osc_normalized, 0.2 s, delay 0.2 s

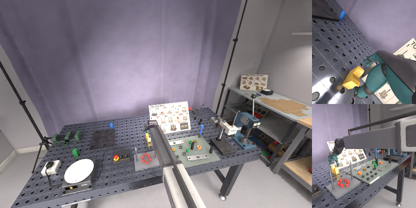R 946 127 935, 12 -7 -99, 95 29 9, 74, tips 15 3 122, 24 92 122, 6 92 123, -9 32 78, -18 32 70. Base. Camera 45 161 1720, 88 -11 -47, -12 -99 0

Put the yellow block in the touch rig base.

[0.002, -0.003, -0.001, 0.000, 0.000, 0.000, -0.59, 0.000, 0.000, 0.000, 0.000, 0.000, 0.000, 0.000, 0.000, 0.000, 0.000, 0.000, 0.000, 0.000, 0.000, 0.000, 0.000, 0.000, 0.000]
